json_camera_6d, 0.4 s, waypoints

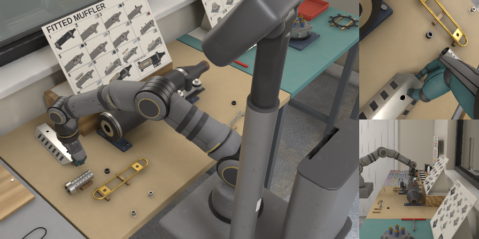R -334 119 1366, -39 32 86, 55 84 -6, 14, tips 13 21 104, 13 57 105, 5 37 62. Base. Camera 1828, 0 -75 -66
{"arm": {"position": [-0.334, 0.119, 1.366], "rotation": [0.740, -0.444, 0.506, 0.545, 0.836, -0.065], "gripper": 0.014, "thumb": [0.013, 0.021, 0.104], "index": [0.013, 0.057, 0.105], "middle": [0.005, 0.037, 0.062]}, "base": [0.000, 0.000, 0.000]}

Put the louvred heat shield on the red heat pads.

{"arm": {"position": [-0.340, 0.114, 1.372], "rotation": [0.744, -0.439, 0.504, 0.540, 0.839, -0.067], "gripper": 0.014, "thumb": [0.013, 0.021, 0.104], "index": [0.013, 0.058, 0.105], "middle": [0.005, 0.037, 0.062]}, "base": [0.000, 0.001, 0.000]}
